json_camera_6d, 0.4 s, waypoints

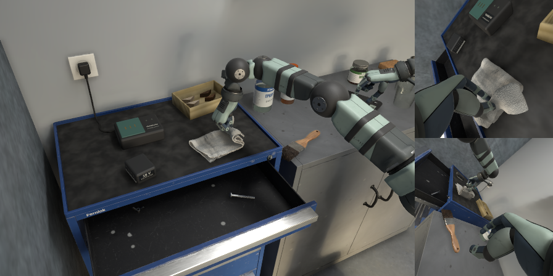R 504 -132 1051, -31 70 64, -92 -39 -1, 18, tips 13 18 104, 13 61 106, 5 37 63, -8 34 55. L 65 -35 1051, 34 59 73, 76 -63 17, 0, tips 13 -27 105, 14 -43 105, 5 -37 54, -8 -35 48. Camera 806, 0 -79 -61
{"right": {"position": [0.504, -0.132, 1.051], "rotation": [-0.245, 0.592, -0.768, -0.920, -0.392, -0.009], "gripper": 0.018, "thumb": [0.013, 0.018, 0.104], "index": [0.013, 0.061, 0.106], "middle": [0.005, 0.037, 0.063], "ring": [-0.008, 0.034, 0.055]}, "left": {"position": [0.065, -0.035, 1.051], "rotation": [-0.561, -0.498, 0.661, 0.757, -0.632, 0.167], "gripper": 0.000, "thumb": [0.013, -0.027, 0.105], "index": [0.014, -0.043, 0.105], "middle": [0.005, -0.037, 0.054], "ring": [-0.008, -0.035, 0.048]}}

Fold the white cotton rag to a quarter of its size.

{"right": {"position": [0.504, -0.132, 1.051], "rotation": [-0.245, 0.592, -0.768, -0.920, -0.393, -0.009], "gripper": 0.018, "thumb": [0.012, 0.019, 0.105], "index": [0.013, 0.060, 0.105], "middle": [0.005, 0.037, 0.062], "ring": [-0.008, 0.034, 0.056]}, "left": {"position": [0.051, -0.027, 1.046], "rotation": [-0.561, -0.499, 0.661, 0.758, -0.630, 0.168], "gripper": 0.000, "thumb": [0.016, -0.062, 0.088], "index": [0.020, -0.013, 0.087], "middle": [0.005, -0.038, 0.053], "ring": [-0.008, -0.035, 0.048]}}
